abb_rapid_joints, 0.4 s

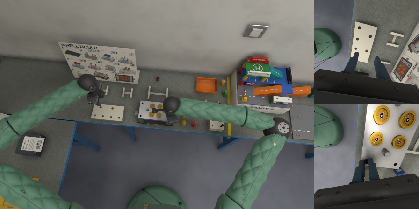R joints 95 41 -89 121 96 -92 156, 628 -77 100, 0 0 -100, 97 26 0, 12. L joints 128 54 -123 112 -71 82 134, 709 309 171, 0 -1 -100, 99 -10 0, 42. Torso joints 501. Base. Camera 280 -7 1248, 35 0 -94, 0 -100 0
T_ROB_R: MoveAbsJ [95.5,40.5,-88.7,121.4,95.6,-91.7,155.8], vmax, fine, tool0;
T_ROB_R: g_MoveTo 11.8;
T_ROB_L: MoveAbsJ [127.8,54.5,-122.7,111.6,-70.8,81.6,133.7], vmax, fine, tool0;
T_ROB_L: g_MoveTo 41.7;
Set_torso [501.2];
Set_base [0.0,0.0,0.0];

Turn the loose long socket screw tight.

T_ROB_R: MoveAbsJ [95.5,40.5,-88.7,121.3,95.8,-91.8,155.8], vmax, fine, tool0;
T_ROB_R: g_MoveTo 27.8;
